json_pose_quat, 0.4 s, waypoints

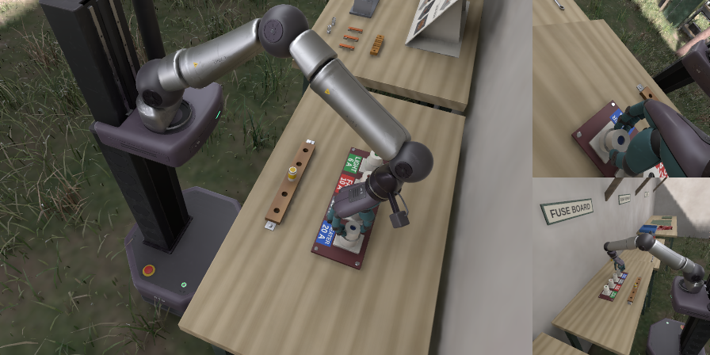R 601 -120 69, 21 5 -98, -94 -26 -21, 29, tips 14 25 124, 24 68 125, 6 70 126, -10 43 56, -22 42 51. Base. Camera 584 -613 848, -23 57 -79, 93 37 0
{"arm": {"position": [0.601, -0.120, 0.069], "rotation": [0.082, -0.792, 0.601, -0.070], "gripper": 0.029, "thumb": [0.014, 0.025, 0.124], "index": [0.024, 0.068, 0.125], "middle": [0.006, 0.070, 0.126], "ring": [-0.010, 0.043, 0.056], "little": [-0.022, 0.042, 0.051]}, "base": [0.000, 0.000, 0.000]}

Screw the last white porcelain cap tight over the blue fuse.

{"arm": {"position": [0.599, -0.119, 0.069], "rotation": [0.063, -0.584, 0.804, -0.088], "gripper": 0.011, "thumb": [0.020, 0.044, 0.119], "index": [0.022, 0.060, 0.122], "middle": [0.005, 0.057, 0.121], "ring": [-0.010, 0.043, 0.055], "little": [-0.021, 0.041, 0.052]}}
